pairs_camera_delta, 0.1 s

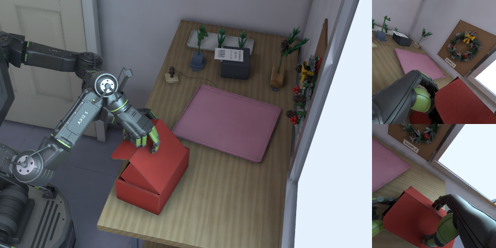R -136 55 1445, -7 71 70, 91 34 -25, 73, tips 15 3 124, 23 91 125, 6 91 126, -10 41 66, -21 39 60. L -94 33 1566, 67 72 -17, -67 49 -55, 3, tips 15 -36 124, 24 -55 125, 7 -53 125, -10 -41 60, -22 -41 54. Base. Camera 2051, 5 -71 -70

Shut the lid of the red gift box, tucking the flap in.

R: position x=+0 y=+1 z=+1 rotation rx=+0.1 ry=+0.0 rz=+0.0 grip=+1 thumb thumb_x=+0 thumb_y=+0 thumb_z=+0 index index_x=+0 index_y=+0 index_z=+0 middle middle_x=+0 middle_y=+0 middle_z=+0 ring ring_x=+0 ring_y=+0 ring_z=+0 little little_x=+0 little_y=+0 little_z=+0 | L: position x=-15 y=-8 z=+5 grip=+13 thumb thumb_x=+0 thumb_y=+11 thumb_z=+0 index index_x=+0 index_y=-11 index_z=+0 middle middle_x=+0 middle_y=-12 middle_z=-1 ring ring_x=+0 ring_y=+0 ring_z=+1 little little_x=+0 little_y=+0 little_z=+1 | base forward=+0 left=+0 turn_left=+0.0
